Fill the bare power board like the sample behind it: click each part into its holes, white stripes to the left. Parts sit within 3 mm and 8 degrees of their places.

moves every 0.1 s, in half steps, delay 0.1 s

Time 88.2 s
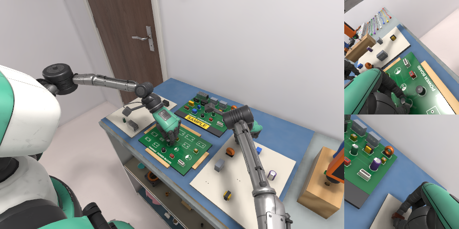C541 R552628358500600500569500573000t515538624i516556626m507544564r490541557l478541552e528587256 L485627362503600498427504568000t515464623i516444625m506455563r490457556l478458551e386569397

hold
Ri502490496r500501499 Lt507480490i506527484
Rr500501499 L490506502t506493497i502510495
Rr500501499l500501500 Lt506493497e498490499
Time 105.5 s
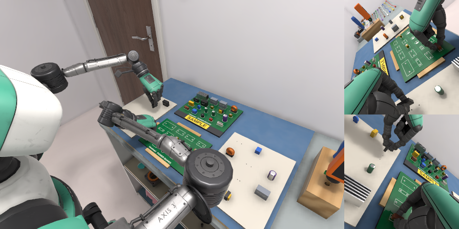C541 R463627370500600501573499569000t514537625i516556626m507545563r490543555l478542551e510585299 L466617413501600501427500568000t515462624i516445625m507455562r490458556l478459551e375568398

hold
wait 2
R500502500t502509498i501493498
R498500499t500501500i500501500
Rt500499500
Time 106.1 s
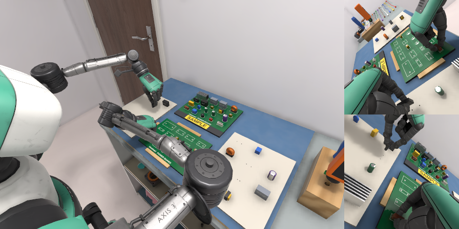C541 R463627370500600501573499569000t514537625i516556626m507545563r490543555l478542551e510585299 L466617413500600500427500568000t515462624i516445625m507455562r490457556l478459551e375568398

R500500500t500498500i500501500
R500498500t500498500i500501500
R500496500t500497500i499502500
R500488500t501494499i499507499m500499504r500499504l501498502
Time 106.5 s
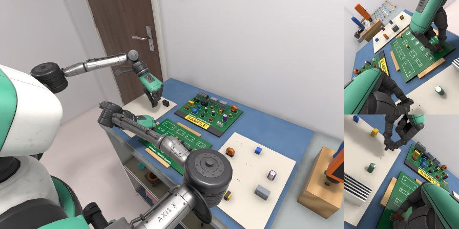C541 R463627370500600501573499569003t513534626i516558626m507545563r490543555l478542551e510585299 L466617413500600500427500568000t515462624i516445625m507455562r490457556l478459551e375568398

R499482497t501496499i499505499l500499503
R496480496t501498499i500503499m500499508r500498507l500498505e502480501
R491484491m499500505r500499504l500499503e501476503
R487490487m499501504r500500502e499476502
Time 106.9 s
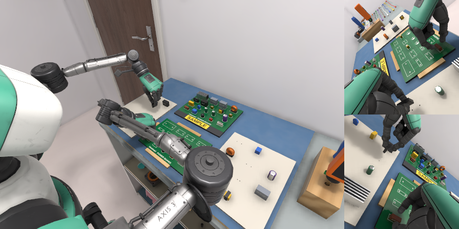C541 R462624370501600501573499569008t514531624i515563625m507544570r490541562l478540556e510582299 L466617413500600500427500568000t515462624i516445625m507455562r490457556l478459551e375568398

R486498484m500500502r500500502l500500502e499484502
R491500491m500500502e499488502
R496502496m500500502
Rm500500502r500500502l500500502
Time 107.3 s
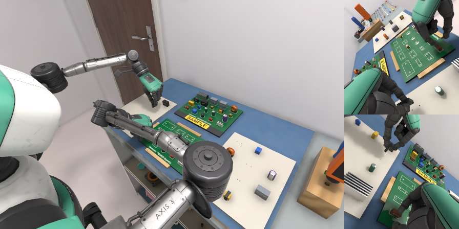C541 R460624368500600501573499569007t514531624i516563625m506544572r490541564l478540558e510580300 L466617413500600500427500568000t515462624i516445625m507455562r490457556l478459551e375568398

hold
Rr500500502
R500500500m500500501l501499501
R503504499 L500500500
R504514497
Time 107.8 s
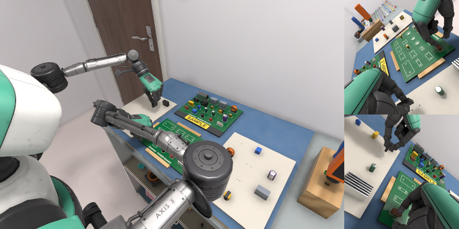C541 R460624368500600501573499569007t514531624i516563625m506544574r490541566l479539560e510580300 L466617413500600500427500568000t515462624i516445625m507455562r490457556l478459551e375568398

R503522495
R501526494
R502534492497500501500
R502534492
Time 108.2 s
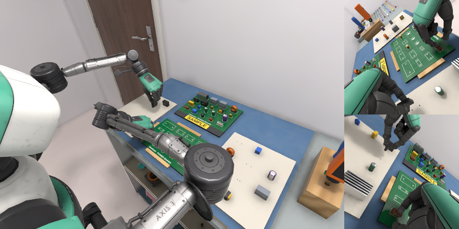C541 R460625368501600503573497568007t514531624i516562624m506544574r490541566l479539560e510581299 L466617413501600501427500568000t515462624i516445625m507455562r490457556l478459551e375568398

R500530491i499501502
R497512496
R496494500
R497492501i499501501
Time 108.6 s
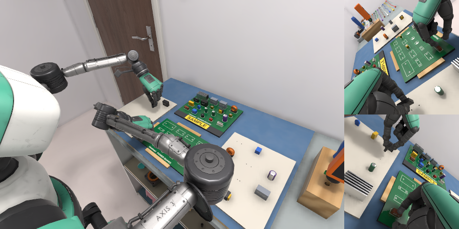C541 R460625367501600502573498569007t514531624i515562626m506544574r490541566l479539560e510581299 L466618413500600500427500568000t515462624i516445625m507455562r490457556l478459551e375568398

hold
R498494499
Ri500500499
R501496498t501499500i500501499e501490498
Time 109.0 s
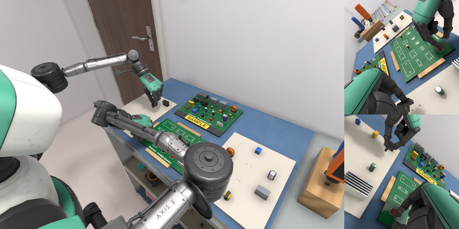C541 R460624367500600501573499569007t514531624i515563626m506544574r490541566l479539560e510581299 L466617413501600501427500568000t515462624i516445625m507455562r490457556l478459551e375568398

R508486497500498500500t501493500i500507499e508472493 L504496493500498500500
R521472493500494500500t501489500i500511500e519458480 L506492483500492500500
R555466476499486502500t500491500e547464443 L507492472500476500500
R589468460499476502500e571480399 L507492463498460499500
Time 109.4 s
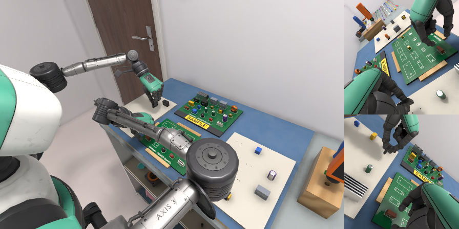C541 R465619366500600500569500572021t515522624i515572625m506544574r490541566l479539560e514574294 L467616411500600501422500563000t515462624i516445625m507455562r490457556l478459551e373567398

R613478449500470500500e577504369 L507496459498450499500
R621486446500466500500e564518355 L509496460498444499500
R621494446498466499500e548518352 L508500462498442499500
R623496447498468499500e531510354 L507500463498440499500
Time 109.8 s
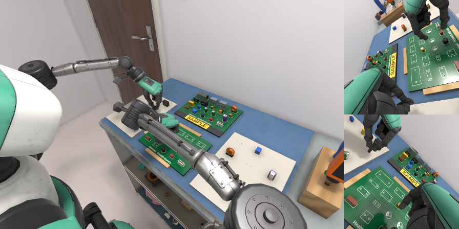C541 R489616355500600500551500586023t515521624i515573625m506544574r490541566l479539560e528576266 L469615403501600500404501529000t515462624i516445625m507455562r490457556l478459551e364563397

R623500447500468500500e514506360 L507504463498440499500
R623500447500468500500e501504373 L507504463498440499500
R623500447500470500500e491502388 L509504464500440500500
R623502447500470500500 L508506466500440500500
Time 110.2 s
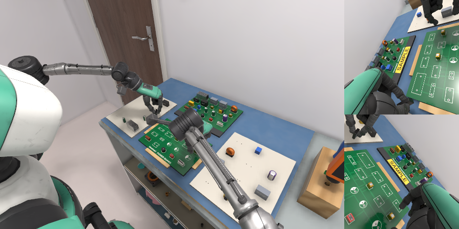C541 R514616344500600500531501595023t515521624i515573625m506544574r490541566l479539560e529577239 L471616395501600500401501487000t515462624i516445625m507455562r490457556l478459551e362557395

R624504448500470500500 L507506468500440500500
R623508447498470499500 L506510470500440500500
R623506447498472499500 L508510470500440500500
R622508449500474500500 L508514470500440500500
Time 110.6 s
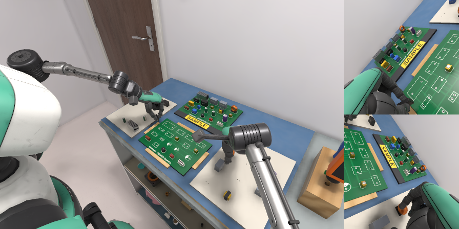C541 R539617333499600499511501599023t515521624i515573625m506544574r490541566l479539560e526578227 L472618389502600501415502447000t515462624i516445625m507455562r490457556l478459551e369553395

R619510450501478498500 L509516473500448500500
R611512453501482498500e501500503 L506520479502458501500
R585510464 L503522486502472501500
R556508477498496499500 L501522494500486500500
